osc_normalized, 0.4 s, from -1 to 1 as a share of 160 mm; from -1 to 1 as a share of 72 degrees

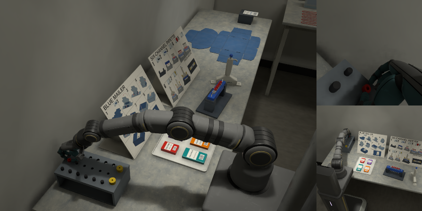R 715 171 91, 6 8 -100, 100 4 6, 11, tips 15 22 90, 15 56 92, 5 36 62. Base. Camera 104 736 991, 30 -72 -63, -92 -40 2

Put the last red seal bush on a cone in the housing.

[-0.002, 0.000, -0.006, 0.000, 0.000, 0.000, 0.94, 0.000, 0.013, 0.000, 0.008, -0.037, 0.001, 0.000, 0.000, 0.000, 0.000, 0.000, 0.000]
